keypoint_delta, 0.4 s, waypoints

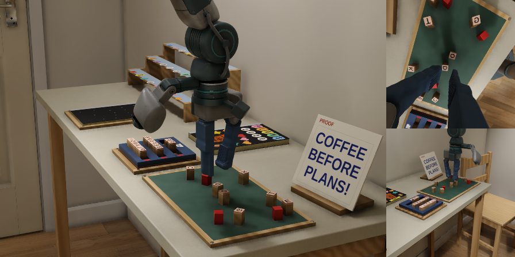R 33 440 1155, 0 100 1, -85 0 -52, 21. Camera 502, 0 30 95, 100 0 0

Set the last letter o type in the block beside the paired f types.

R524516458499499499500499498
